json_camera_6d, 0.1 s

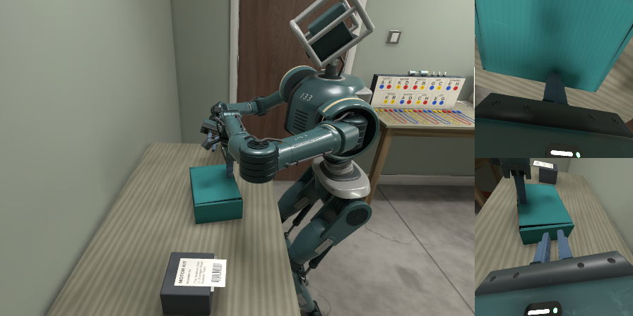R -107 -42 1117, -13 82 -56, -92 -31 -23, 15. L -28 57 999, -3 87 49, -22 -48 85, 0. Base. Camera 635, 2 -87 -49
{"right": {"position": [-0.107, -0.042, 1.117], "rotation": [0.359, -0.488, -0.796, -0.924, -0.307, -0.229], "gripper": 0.015}, "left": {"position": [-0.028, 0.057, 0.999], "rotation": [-0.975, 0.084, -0.206, -0.221, -0.485, 0.846], "gripper": 0.000}, "base": [0.000, 0.000, 0.000]}

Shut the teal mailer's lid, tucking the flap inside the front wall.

{"right": {"position": [-0.111, -0.050, 1.121], "rotation": [0.060, -0.427, -0.902, -0.993, -0.121, -0.009], "gripper": 0.015}, "left": {"position": [-0.028, 0.064, 1.003], "rotation": [-0.975, 0.084, -0.206, -0.220, -0.484, 0.847], "gripper": 0.000}, "base": [0.000, 0.000, 0.000]}
